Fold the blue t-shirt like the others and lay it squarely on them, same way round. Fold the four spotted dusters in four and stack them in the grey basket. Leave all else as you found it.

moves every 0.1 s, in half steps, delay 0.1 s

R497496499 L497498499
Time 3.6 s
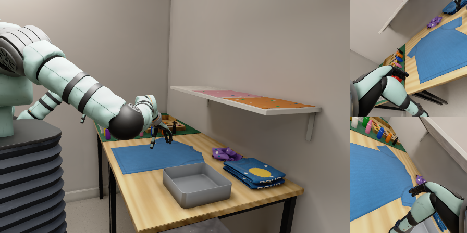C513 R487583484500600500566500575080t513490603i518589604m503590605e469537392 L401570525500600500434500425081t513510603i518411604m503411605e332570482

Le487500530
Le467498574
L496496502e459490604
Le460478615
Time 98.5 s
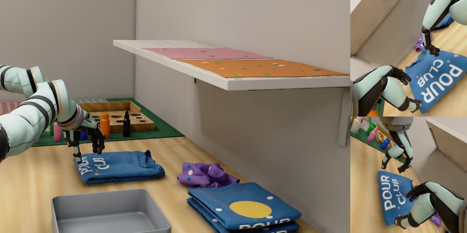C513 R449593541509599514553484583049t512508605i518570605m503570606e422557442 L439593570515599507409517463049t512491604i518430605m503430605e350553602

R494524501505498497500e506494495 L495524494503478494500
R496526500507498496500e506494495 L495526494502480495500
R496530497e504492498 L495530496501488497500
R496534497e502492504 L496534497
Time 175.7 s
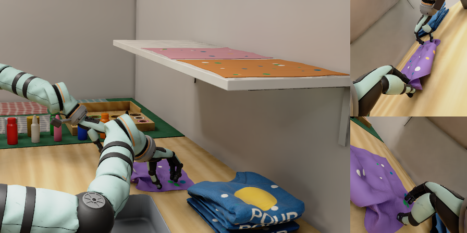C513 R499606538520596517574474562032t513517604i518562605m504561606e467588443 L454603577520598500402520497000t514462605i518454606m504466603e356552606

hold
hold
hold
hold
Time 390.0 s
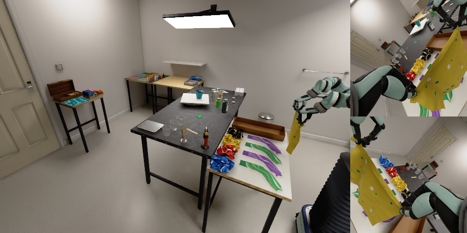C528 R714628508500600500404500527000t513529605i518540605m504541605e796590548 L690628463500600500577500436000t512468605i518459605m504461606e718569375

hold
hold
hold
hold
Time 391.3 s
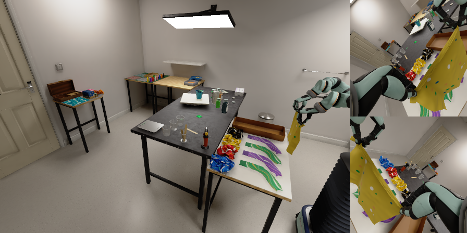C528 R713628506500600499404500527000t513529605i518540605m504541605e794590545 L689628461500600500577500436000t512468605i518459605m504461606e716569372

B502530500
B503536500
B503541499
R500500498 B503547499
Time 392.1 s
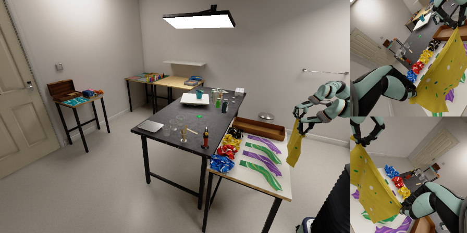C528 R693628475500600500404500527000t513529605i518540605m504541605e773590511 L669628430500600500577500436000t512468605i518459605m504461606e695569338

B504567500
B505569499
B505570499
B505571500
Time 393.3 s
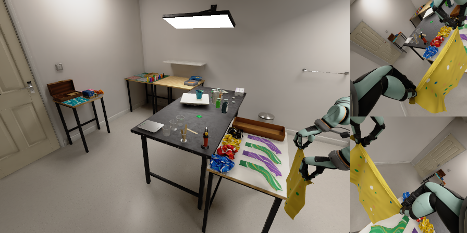C528 R643628396500600500404500528000t513529605i518540605m504541605e726590436 L619628351500600500577500436000t512468605i518459605m504461606e647569263

B504548499
B503543499
B502537500
B502531500
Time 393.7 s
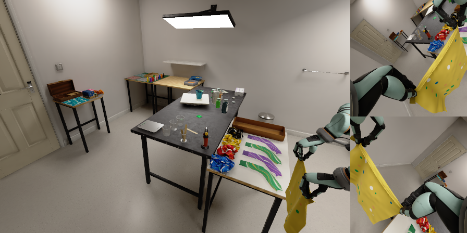C528 R634628381500600500404500528000t513529605i518540605m504541605e715590419 L610628337500600500577500436000t512468605i518459605m504461606e636569247

B502525500
B501518500
B501511500
hold
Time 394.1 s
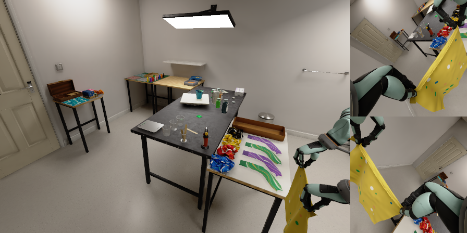C528 R628628372500600500404500528000t513529605i518540605m504541605e711590412 L604628327500600500577500436000t512468605i518459605m504461606e632569240

B505502500
B512505499
B522509499
B531513499
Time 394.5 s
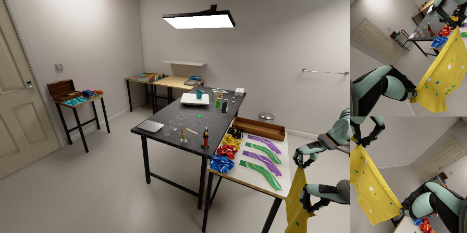C528 R626628374499600500404499528000t513529605i518540605m504541605e705591413 L602627329499600500576501436000t512468605i518459605m504461606e626569241

B538517498
B545520498
B551523498
B556525498
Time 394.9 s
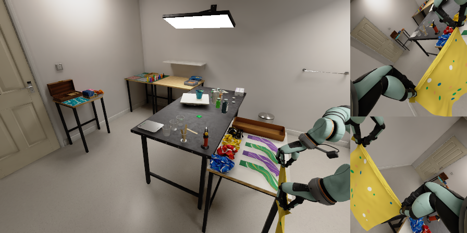C528 R605628376500600500404500528000t513529605i518540605m504541605e684591415 L581628331500600500576500435000t512468605i518459605m504461606e604569243

B559526497
B561526497
B561527498
B560527498
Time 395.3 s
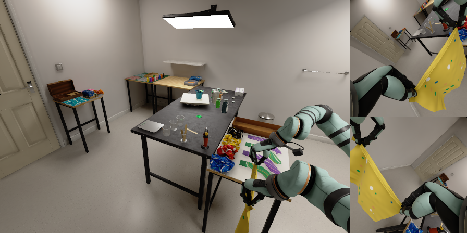C528 R577628379500600500404500529000t513529605i518540605m504541605e656591417 L553628335500600500576500435000t512468605i518459605m504461606e575569247

B559526497
B555524497
B550522498
B544519499
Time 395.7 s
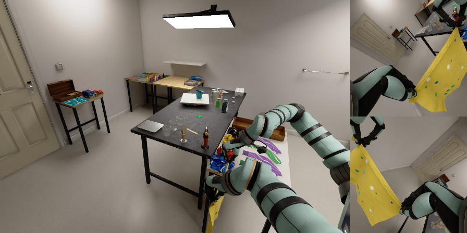C528 R550628382500600500405500530000t513529605i518540605m504541605e631590420 L525629338500600500575500434000t512468605i518459605m504461606e548569250

B537516499
B529513498
B521509499
B512505500
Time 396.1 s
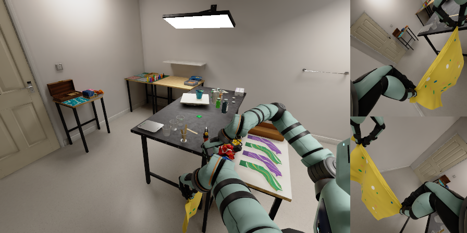C528 R534628385500600500405500530000t513529605i518540605m504541605e617590422 L509629341500600500575500434000t512468605i518459605m504461606e534569252

hold
B502500500
B504500500
B507500500
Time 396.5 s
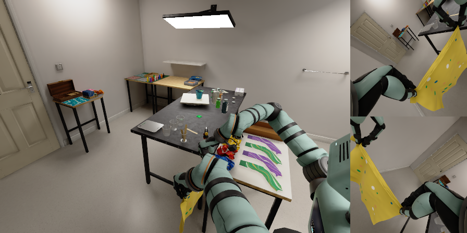C528 R533628385499600500405499530000t513529605i518540605m504541605e615590423 L508628341499600500575501434000t512468605i518459605m504461606e532569252

B511500500
B514500500
B517500500
B519500500
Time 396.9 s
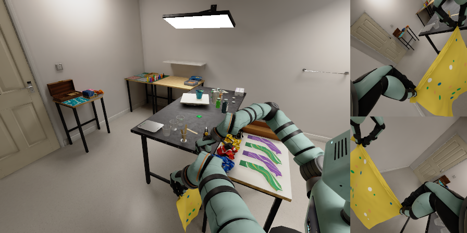C528 R527628388500600500405500530000t513529605i518540605m504541605e609591426 L502628344500600500575500434000t512468605i518459605m504461606e526569256

B522500500
B525500499
B528500500
B530500500
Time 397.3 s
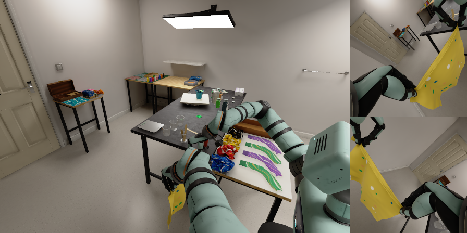C528 R518628394500600500405500530000t513529605i518540605m504541605e600590431 L492628350500600500575500434000t512468605i518459605m504461606e517569261

B533500500
B535500500
B538500500
B540500500
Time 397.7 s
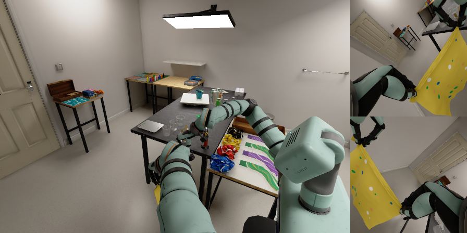C528 R504628402500600500405500530000t513529605i518540605m504541605e587590439 L479628358500600500575500434000t512468605i518459605m504461606e503569269

B542500500
B544500500
B547500500
B549500500
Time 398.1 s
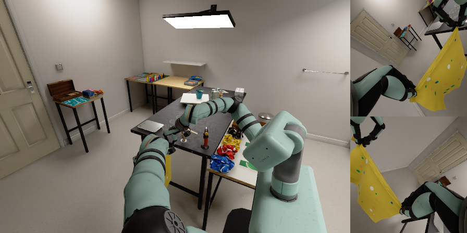C528 R489628410500600500405500530000t513529605i518540605m504541605e570590449 L464628366500600500575500434000t512468605i518459605m504461606e487569279

B551500500
B553500500
B555500500
B556500500
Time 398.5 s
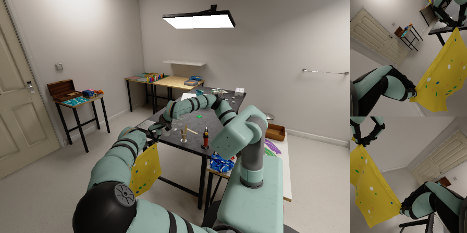C528 R469628422500600500405500530000t513529605i518540605m504541605e550590460 L444628378500600500575500434000t512468605i518459605m504461606e466569290

B558500500
B559500500
B561500500
B562500500
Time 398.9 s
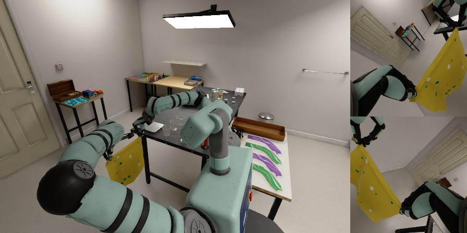C528 R444628436500600500405500530000t513529605i518540605m504541605e527590474 L419628392500600500575500434000t512468605i518459605m504461606e444569304

B563500500
B564500500
B565500500
B566500500
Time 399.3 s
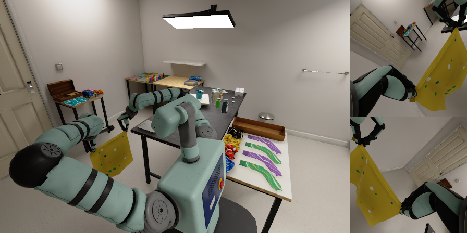C528 R419628451500600500405500530000t513529605i518540605m504541605e502590488 L394628407500600500575500434000t512468605i518459605m504461606e419569318

B567500500
B567500500
B568500500
B568500500
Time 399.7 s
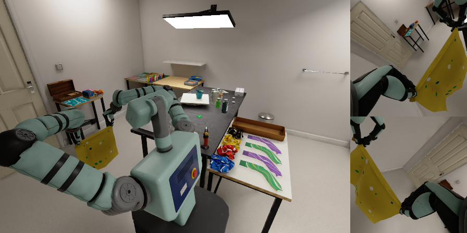C528 R397628464500600500405500530000t513529605i518540605m504541605e477590503 L371628420500600500575500434000t512468605i518459605m504461606e393569333

B568499500
B568499500
B568500500
B568500499
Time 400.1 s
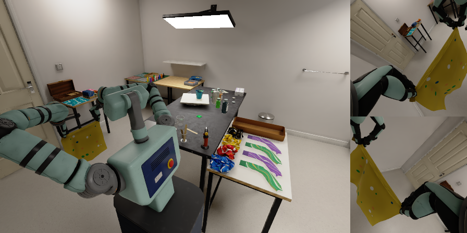C528 R371628479500600500405500530000t513529605i518540605m504541605e451590518 L345628435500600500575500434000t512468605i518459605m504461606e367569348

B568500500
B567500500
B566500500
B566500500
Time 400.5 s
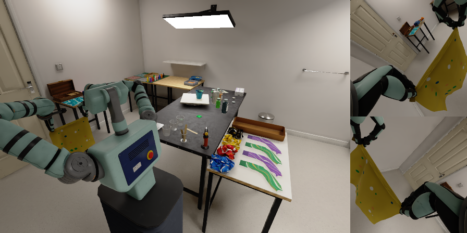C528 R345628494500600500405500531000t513529605i518540605m504541605e425590533 L319628450500600500575500434000t512468605i518459605m504461606e341569363

B566500500
B565500500
B563500500
B562500500
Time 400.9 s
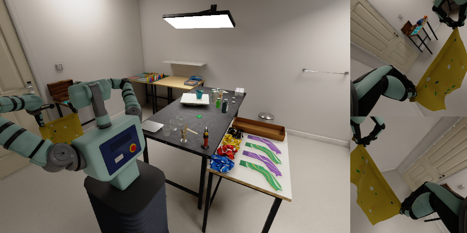C528 R320628509500600500405500531000t513529605i518540605m504541605e400590548 L294628465500600500575500434000t512468605i518459605m504461606e316569378

B560500500
B559500500
B558500500
B557500500
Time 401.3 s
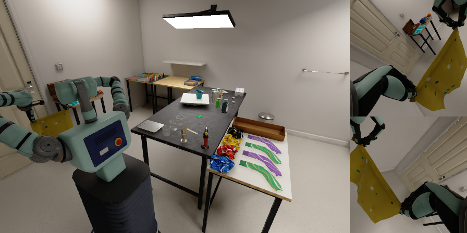C528 R297628522500600500405500531000t513529605i518540605m504541605e377590561 L271628478500600500575500434000t512468605i518459605m504461606e294569391

B555500500
B553500500
B551500500
B549500500
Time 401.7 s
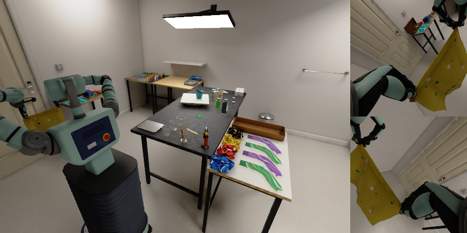C528 R276628535500600500405500531000t513529605i518540605m504541605e357590573 L250628491500600500575500434000t512468605i518459605m504461606e273569403

B547500500
B544500500
B542500500
B540500500
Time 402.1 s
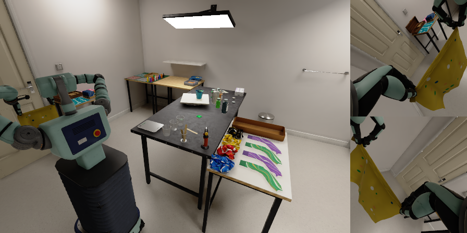C528 R258628545500600500405500531000t513529605i518540605m504541605e339590583 L233628501500600500575500434000t512468605i518459605m504461606e256569413

B538500500
B536500500
B533500500
B530500500
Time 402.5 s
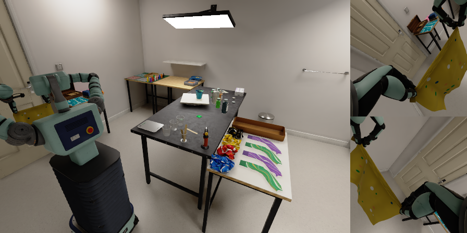C528 R244628553500600500405500531000t513529605i518540605m504541605e325590591 L218628509500600500575500434000t512468605i518459605m504461606e242569421

B527500500
B525500500
B523500500
B520500500
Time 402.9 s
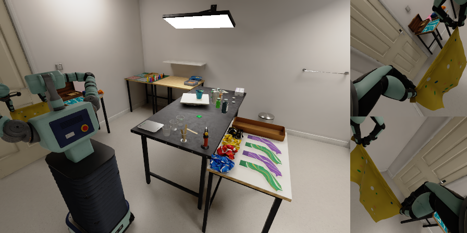C528 R234628559500600500405500531000t513529605i518540605m504541605e316590597 L208628515500600500575500434000t512468605i518459605m504461606e232569427

B516500500
B513500500
B511500500
B508500500
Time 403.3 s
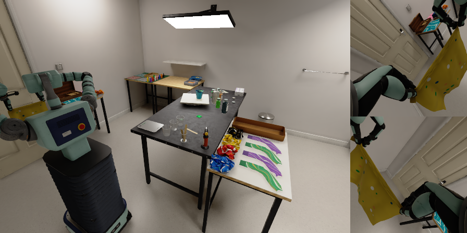C528 R228628563500600500405500531000t513529605i518540605m504541605e310590600 L202628519500600500575500434000t512468605i518459605m504461606e227569430

B505500500
B503500500
B503500497
B506501491
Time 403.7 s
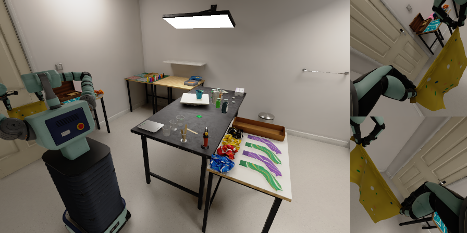C528 R226628564500600500405500531000t513529605i518540605m504541605e309590601 L200628520500600500575500434000t512468605i518459605m504461606e225569431

B512502484
B518502478
B524502471
B529502464
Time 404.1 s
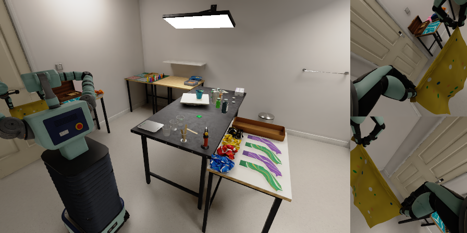C528 R225628571500600500407500536000t513529605i518540605m504541605e310591605 L198628529500600500571500430000t512468605i518459605m504461606e215569441

B534503458
B539503453
B543503447
B547503441
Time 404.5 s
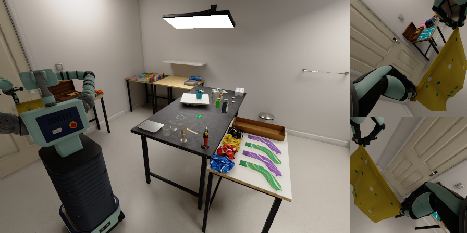C528 R225628591500600500412500548000t513529605i518540605m504541605e314591613 L191628553500600500561500421000t512468605i518459605m504461606e196569465

B551503437
B555503433
B558503429
Lt504471486 B560503426
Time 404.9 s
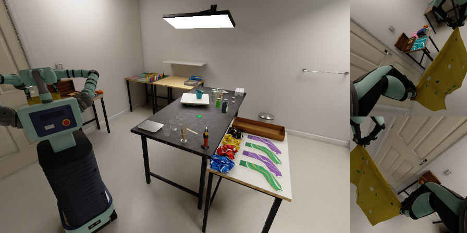C528 R228628620500600500424500565000t513529605i518540605m504541605e321591624 L188628589500600500544500410000t512468605i518459605m504461606e175569503

B562503423
B564503421
B565503419
B566503418
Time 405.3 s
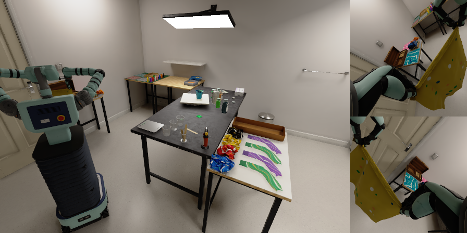C528 R241628652500600500441500581000t512529605i518540605m504541605e332590635 L194628632500600500521500402000t512468605i518459605m504461606e161569552

B566503419
B566503420
B565503420
B563503421
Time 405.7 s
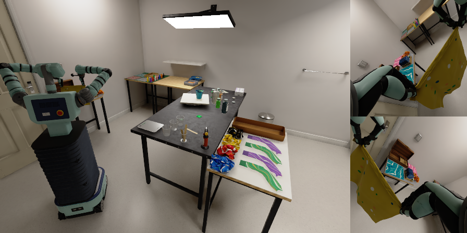C528 R265628686500600500466500594000t512529605i518540605m504541605e345590643 L214628679500600500493500400000t512468605i518459605m504461606e159569605

B561503424
B559503427
B557503430
B554503434
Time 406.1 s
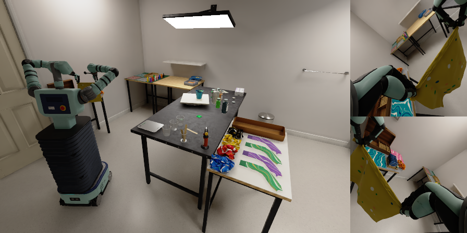C528 R287628705500600500486500599000t512529605i518540605m504541605e359590647 L236628708500600500473500404000t512467605i518459605m504461606e169569652

B550503438
B546503443
B542503449
B537503454
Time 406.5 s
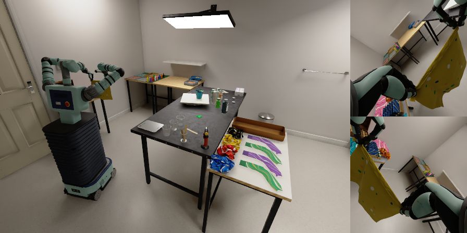C528 R314628719500600500506500600000t512529605i518540605m504541605e370590648 L265628733500600500454500411000t512467605i518459605m504461606e185569687

B532502460
B527502467
B521502473
B516502480
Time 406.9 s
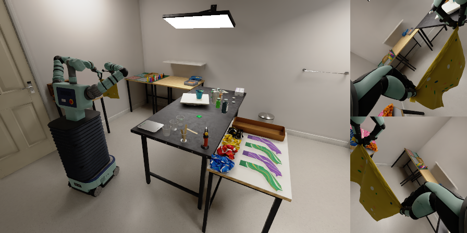C528 R327628724500600500516500599000t512529605i518540605m504541605e377590647 L280628743500600500446500416000t512467605i518459605m504461606e197569706

B511501487
B505500494
B502500498
B503500500
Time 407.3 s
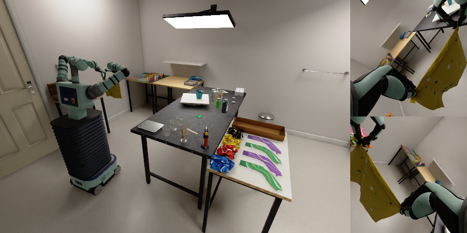C528 R332628725500600500519500598000t512529605i518540605m504541605e379590647 L285628746500600500443500418000t512467605i518459605m504461606e200569710

B507499500
B510499500
B514499500
B517498499
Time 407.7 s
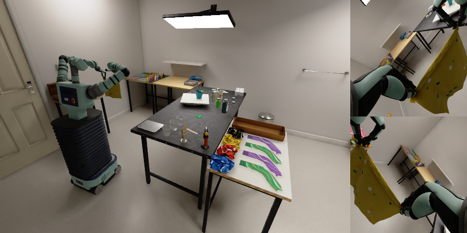C528 R334628728500600500519500598000t512529605i518539605m504541605e381591651 L287628748500600500443500418000t512467605i518459605m504461606e202569714

B520497499
B523497499
B527497499
B530497499
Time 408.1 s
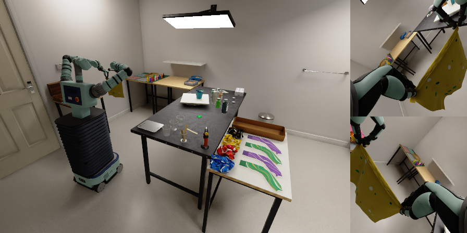C528 R339628736500600500520500598000t512529605i518539605m504541605e386590659 L292628756500600500443500418000t512467605i518459605m504461606e208569723

B532496499
B535496499
B538495499
B541495498
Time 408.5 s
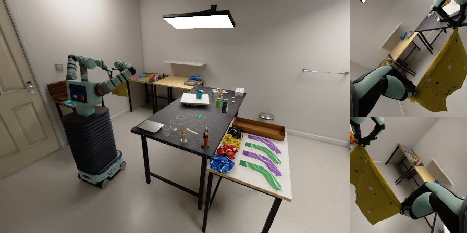C528 R347628749500600500520500598000t512529605i518539605m504541605e394590672 L300628769500600500442500418000t512467605i518459605m504461606e216569737

B544495498
B546495498
B548494499
B551494499
